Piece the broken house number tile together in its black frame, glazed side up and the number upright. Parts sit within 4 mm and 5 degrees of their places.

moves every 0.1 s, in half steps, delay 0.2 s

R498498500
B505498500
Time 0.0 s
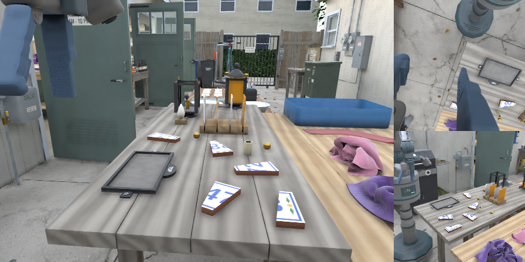C517 R450518346500600500505500600090e379392363

B517492500
B531485500
B540481500
B541481500
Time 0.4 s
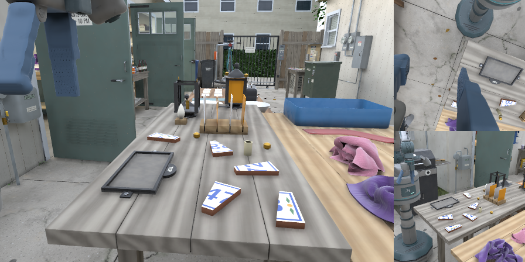C517 R453517344500600500505500600090e382392362

B533485500
B519491500
hold
R490494507
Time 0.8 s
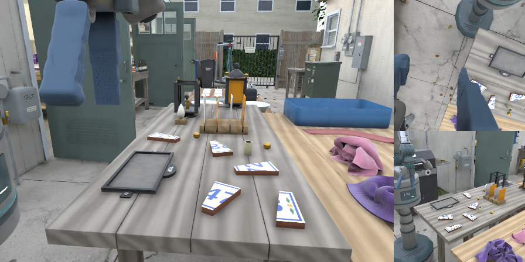C517 R470518335499600500505500600090e398392353

hold
hold
hold
hold
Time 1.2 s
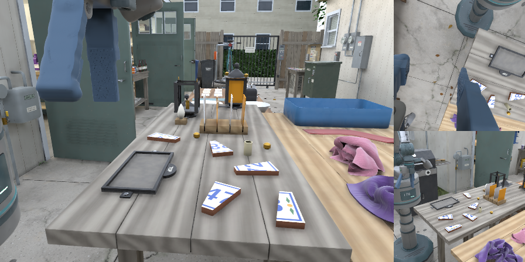C517 R469518335500600500505500600090e399392353

hold
R498498508500500498500
R499498522500502494469
R503496552499506488500
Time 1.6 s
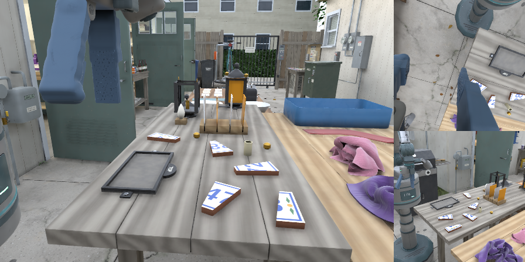C517 R469518335500600500505500600090e399392352

R503496582499508480500
R506496610500510474500
R508494628503510470500
R507494636509512469500
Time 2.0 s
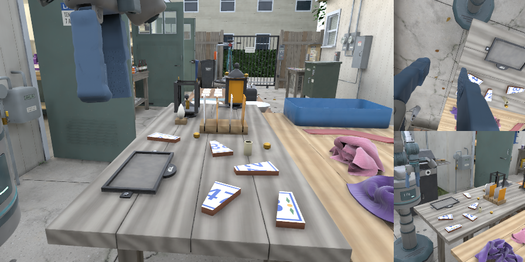C517 R471518348511599499510500599059e395390356

R506494639514512472500
R505494639519510480500
R506494638520508489500
R505496638520510496500
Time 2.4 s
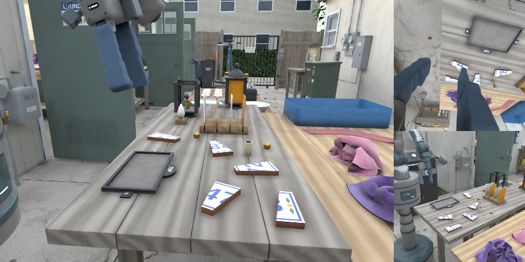C517 R472517377531595503518491598059e387388364

R503498638519510500500
R502496639520508501500
R501496640520508500500
R501496638517510503500
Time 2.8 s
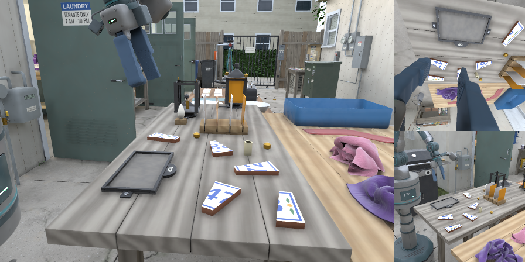C517 R474517406534593512525479594059e389389370

R503496638515510506500
R502496636510510508500
R500498635504510510500
R500498634496512508500
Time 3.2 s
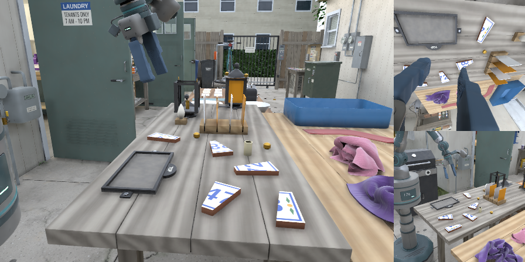C517 R474516435533593519533470590059e395392381

R501496633490512507500
R503496627487514502500
R503496615487514499500
R501496588490510497500
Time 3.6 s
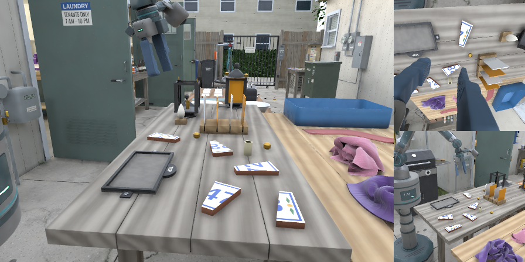C517 R475516464528595511543477587059e402400397

R500496557492506496500
R500496527
hold
R499496498
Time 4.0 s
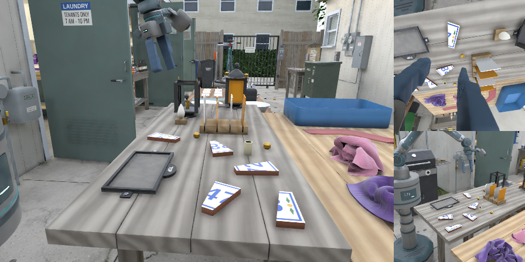C517 R475516481530595501549484586059e405409413

hold
hold
hold
hold
R498496497
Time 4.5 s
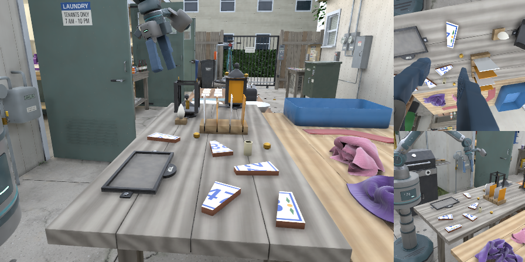C517 R476516482531595501549483586059e405410414

R496494495
hold
hold
hold
R496498498
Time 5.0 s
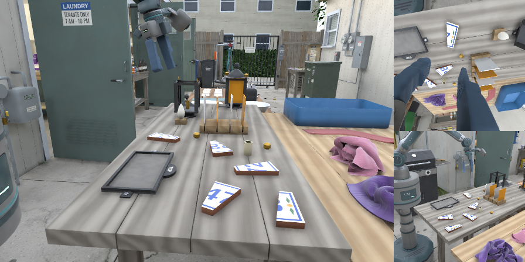C517 R475515482531595501549483586059e405410413

R496506498e502512503
R499516498e502524503
R499528498e502536503
R498536497e502542503
R496544498e504546505
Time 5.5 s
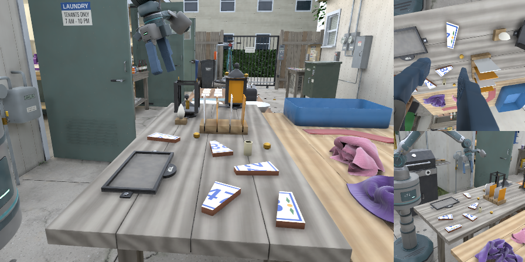C517 R475518482531595501549483586059e405412413

R496546498e505548506
R499546498e504548505
R499542498e502548503
R498542497e502548503
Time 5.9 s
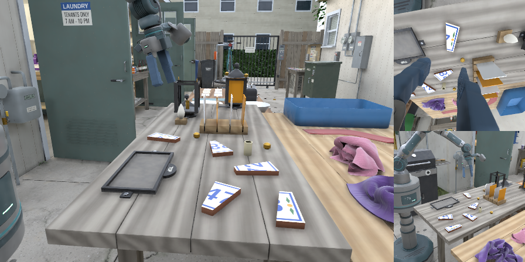C517 R475529482531595501549483586059e405421414

R496540498e502546503
R499538498e502544503
R499534498e502544503
R498536497e502544503
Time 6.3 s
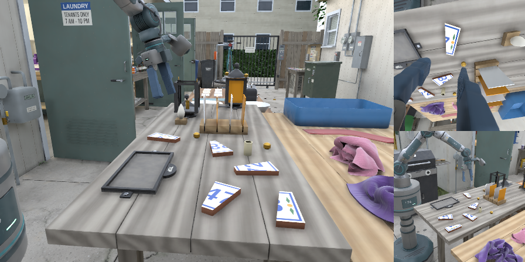C517 R475538482531595501549483586059e405430414

R496536498e502544503
R497538500e502544503
R499538498e502546503
R499538498e502546503
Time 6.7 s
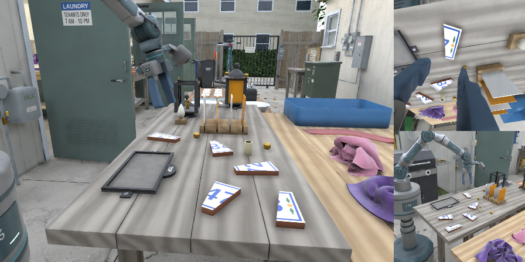C517 R475547482531595501549483586059e405439414

R498540497e502546503
R498540497e502546503
R498538497e502546503
R499538498e502546503
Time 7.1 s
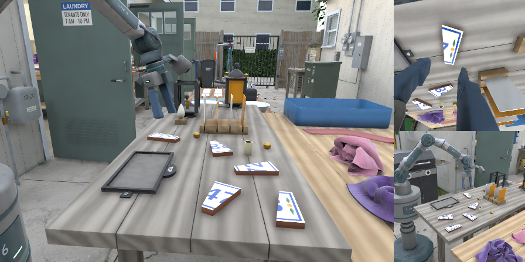C517 R475556482531595501549483586059e405448414

R497538500e502546503
R497534500e501544502
R499522498e499538498
R498510497e500524500
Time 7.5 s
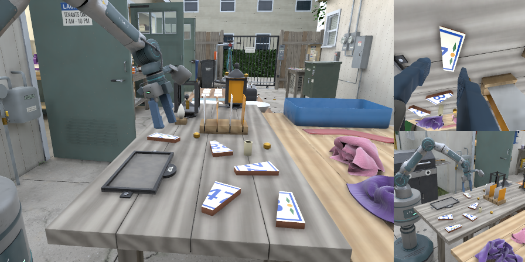C517 R475565482531595501549483586059e405457414

R498502497
hold
hold
hold
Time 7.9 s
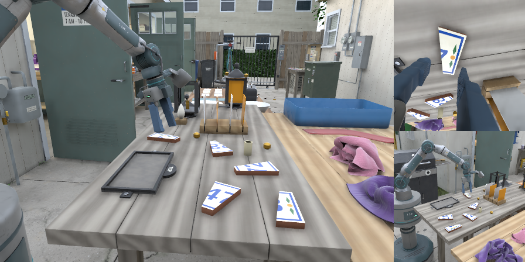C517 R475567482531595501549483586059e405462413

hold
R496500498
R494506499500502500500
R491516502
R490524503502502499500
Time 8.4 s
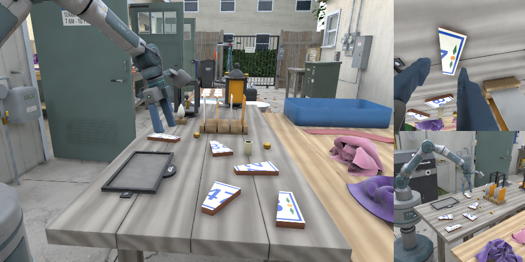C517 R475568482531595501549483586059e405462413

R490528500502502499500
R492526499500502500500
R494518499
R497508500
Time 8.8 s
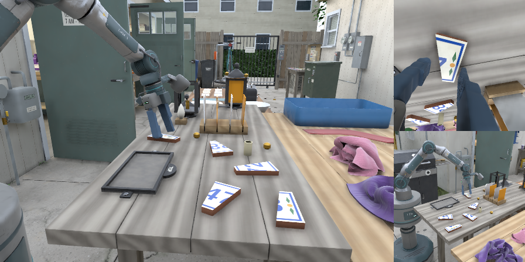C517 R473573482531595501550483585059e405463415

R499502498
hold
hold
hold
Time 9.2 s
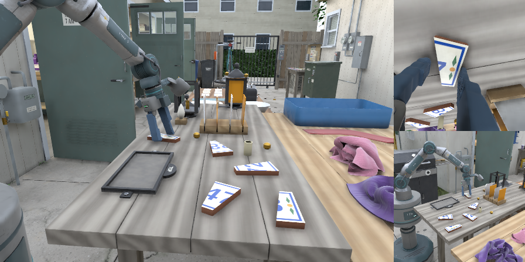C517 R473576482531595501551483585059e406465416

R499498498500500500460
R499498498500500500460
R498496497500500500460
R498496497502500499460
R499496498502500499490
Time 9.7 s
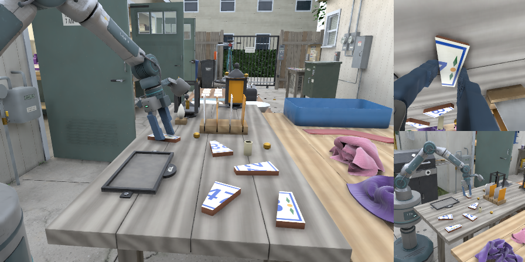C517 R473576482531595500551483585043e406465416

R497496500500500500490
R497494500500500500490
R499488498
R498474497
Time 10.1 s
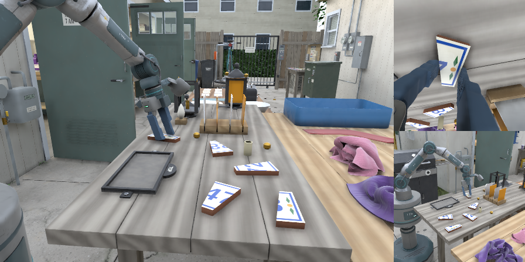C517 R473576482531595501551483585043e406465416

R498456497
R496440488503496500500
R493434472510490500500
R488440446516484500500
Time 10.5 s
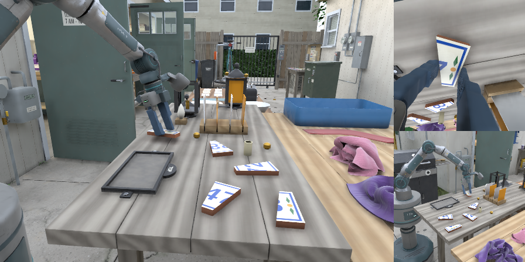C517 R473570482531595501550482585043e405463415

R482454418514476499500
R480476400509472498500
R478498396500472497500
R479516395491474496500
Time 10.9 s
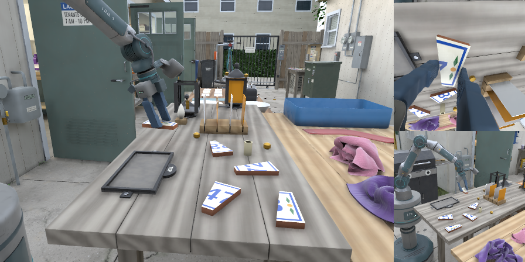C517 R471559469531594515537473589043e398452400

R479526394486474496500
R480530401487476497500
R482530414488480498500
R486522441489486500500
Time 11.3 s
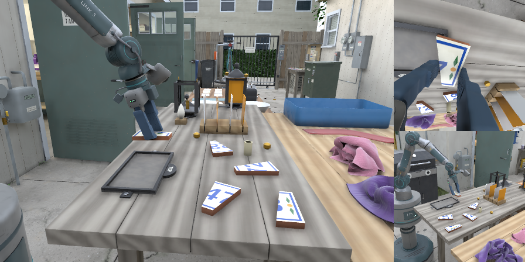C517 R467563447530594517517477596043e392445386

R493512471
R498504490
hold
R498498499500500498500
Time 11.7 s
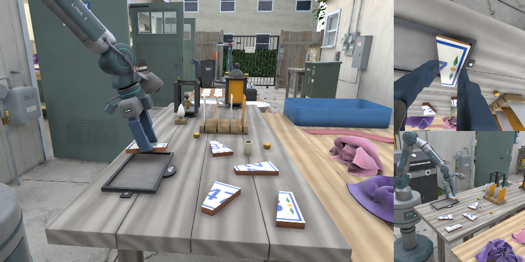C517 R465568436529595514509482598043e391444382

hold
R498496499
hold
hold
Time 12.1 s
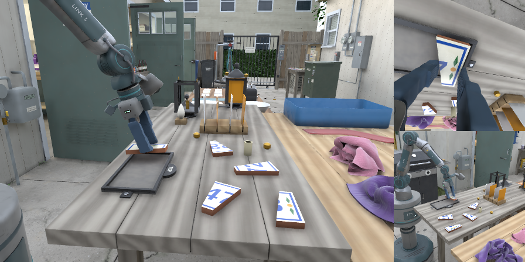C517 R465568436530594514509483598043e391444382

R506506509500498498500
R512514518499496494500
R510516516
R503512512
R497508505
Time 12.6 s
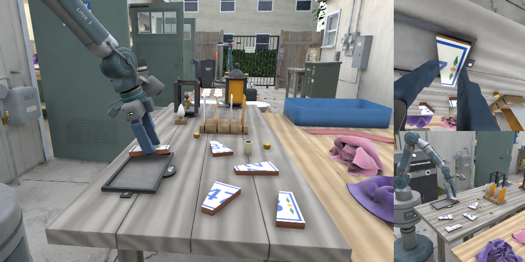C517 R467571439532594513507483598043e393445385

R496504501
R494502501
R494502501
R494502501501500504500
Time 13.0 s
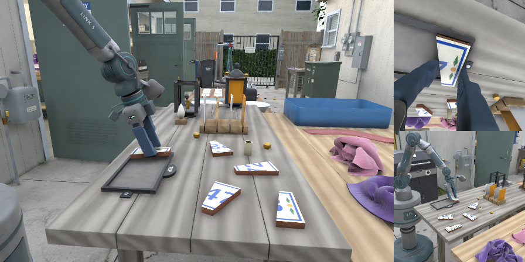C517 R467573440532594514507483598043e395446387

R498504500501502506500
R498504500502502508500
R500504500501502506510
R500502500500502502507
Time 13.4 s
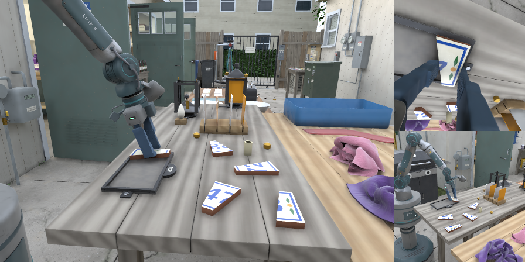C517 R466574440529595514507484598043e396447387

hold
hold
R499498496502500500500
hold
